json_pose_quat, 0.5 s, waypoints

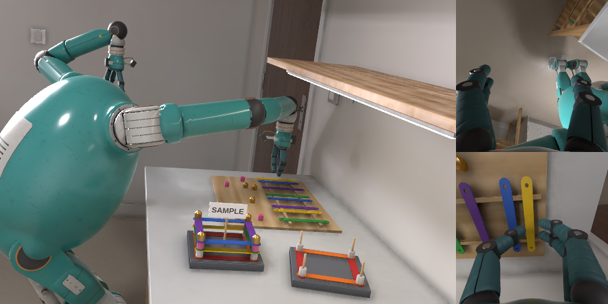R 683 -130 53, -1 0 -100, 47 88 0, 20, tips 0 -19 146, 12 18 147, -12 18 147. L 266 392 235, -1 -1 -100, 0 -100 1, 126, tips 0 75 145, 12 -74 147, -12 -74 147. Base. Camera -479 -1385 537, 58 78 -25, 82 -57 11
{"right": {"position": [0.683, -0.130, 0.053], "rotation": [0.005, -0.243, -0.970, 0.001], "gripper": 0.020, "thumb": [0.000, -0.019, 0.146], "index": [0.012, 0.018, 0.147], "middle": [-0.012, 0.018, 0.147]}, "left": {"position": [0.266, 0.392, 0.235], "rotation": [0.006, 1.000, -0.001, -0.003], "gripper": 0.126, "thumb": [0.000, 0.075, 0.145], "index": [0.012, -0.074, 0.147], "middle": [-0.012, -0.074, 0.147]}, "base": [0.000, 0.000, 0.000]}

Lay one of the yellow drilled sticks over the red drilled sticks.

{"right": {"position": [0.680, -0.132, 0.053], "rotation": [0.004, -0.243, -0.970, 0.000], "thumb": [0.000, -0.020, 0.146], "index": [0.012, 0.019, 0.147]}, "left": {"position": [0.264, 0.390, 0.236], "rotation": [0.000, 1.000, 0.000, 0.000]}, "base": [-0.002, -0.002, 0.000]}
